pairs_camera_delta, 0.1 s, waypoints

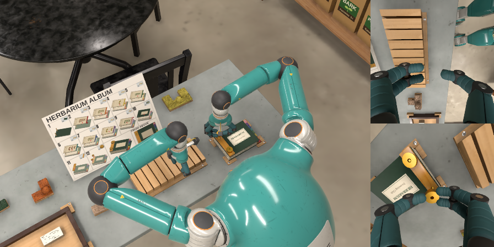R 141 44 1831, 4 55 83, -100 3 3, 17, tips 0 -19 129, 12 15 130, -12 15 131. L -19 159 1658, 4 56 83, 48 72 -50, 30, tips 0 24 130, 12 -23 130, -12 -23 131. Base. Camera 1620, -3 -55 -83

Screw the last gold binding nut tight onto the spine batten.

R: position x=+0 y=+2 z=+2 rotation rx=-0.4 ry=+0.4 rz=+0.6 grip=-14 thumb thumb_x=+0 thumb_y=+5 thumb_z=-2 index index_x=+0 index_y=-5 index_z=-3 middle middle_x=+0 middle_y=-6 middle_z=-3 | L: rotation rx=+0.1 ry=-0.5 rz=-0.7 grip=-1 thumb thumb_x=+0 thumb_y=+0 thumb_z=+0 index index_x=+0 index_y=+0 index_z=+0 middle middle_x=+0 middle_y=+0 middle_z=+0 | base forward=+0 left=+0 turn_left=+0.1
